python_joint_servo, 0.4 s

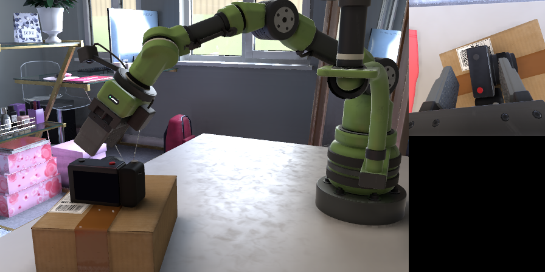R joints -51 61 48 -42 51 -136, 375 371 197, 57 18 -80, 20 -98 -7, 58. Camera -56 885 369, 41 -88 -25, -90 -43 0
arm.servo_j([-0.893, 1.058, 0.840, -0.741, 0.883, -2.376])
arm.gripper.move(0.058)

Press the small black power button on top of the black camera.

arm.servo_j([-0.871, 1.171, 0.700, -0.849, 0.780, -2.252])
arm.gripper.move(0.000)
